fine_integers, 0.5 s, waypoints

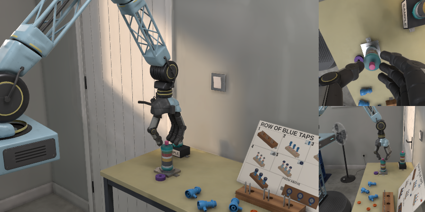R 689 45 874, 2 0 -100, 98 -18 2, 34, tips 0 -30 176, 30 27 178, 0 28 178, -30 27 178. Camera -224 -1079 1387, 60 76 -25, 78 -62 -2
68865,4484,87409,23988,20083,209,3444,0,-3009,17565,3034,2721,17827,0,2765,17824,-3034,2731,17835

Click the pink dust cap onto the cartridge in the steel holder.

67965,4626,89215,23988,20083,209,3363,0,-3037,17559,3034,2702,17812,0,2807,17757,-3034,2712,17820
